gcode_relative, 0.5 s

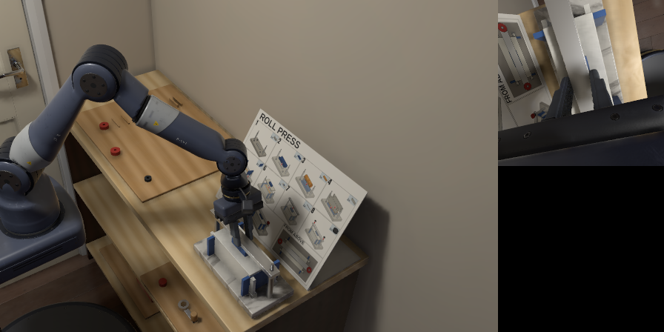R 435 -414 128, -1 -26 -97, -100 5 0, 26. Base. Camera -165 -1126 1122, 50 59 -63, 78 -62 4

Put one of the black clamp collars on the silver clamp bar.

G91 G1 X0.2 Y0.0 Z2.3 A-0.2 B0.0 C0.0 S35.5
